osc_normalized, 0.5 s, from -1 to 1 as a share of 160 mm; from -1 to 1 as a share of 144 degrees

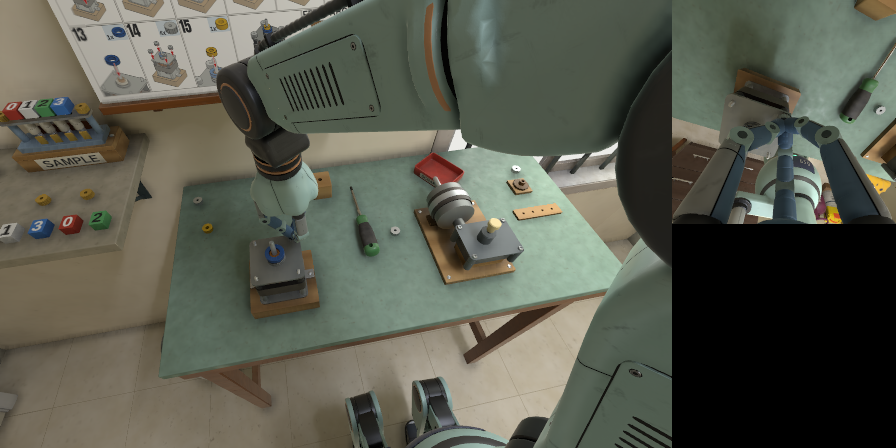R 362 209 138, 0 0 -100, -16 -99 0, 0, tips 0 -6 147, 7 4 147, -5 5 147. Base. Camera 53 195 571, 57 -12 -81, -20 -98 0

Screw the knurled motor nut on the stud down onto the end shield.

[0.001, 0.005, 0.056, 0.000, -0.001, 0.078, 1.00, 0.000, 0.000, 0.000, 0.000, 0.000, 0.000, 0.000, 0.000, 0.000, 0.000, 0.000, 0.000]
